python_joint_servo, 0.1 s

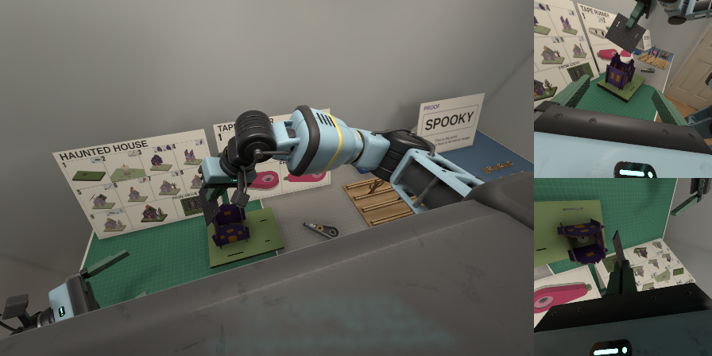R joints 79 26 -73 114 -108 72 75, 394 32 237, 13 53 -84, -19 84 50, 2. L joints -22 27 18 124 110 -63 101, 286 238 160, 45 -88 -14, -89 -46 -1, 109. Torso joints 510. Base. Camera 96 -21 624, 62 -18 -76, -28 -96 0
right.servo_j([1.373, 0.454, -1.272, 1.997, -1.894, 1.251, 1.313])
right.gripper.move(0.002)
left.servo_j([-0.382, 0.468, 0.318, 2.157, 1.916, -1.105, 1.761])
left.gripper.move(0.109)
torso.move(0.510)
base.move(0.000, 0.000, 0.000)

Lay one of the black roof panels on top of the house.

right.servo_j([1.277, 0.415, -1.255, 1.913, -1.886, 1.139, 1.311])
right.gripper.move(0.000)
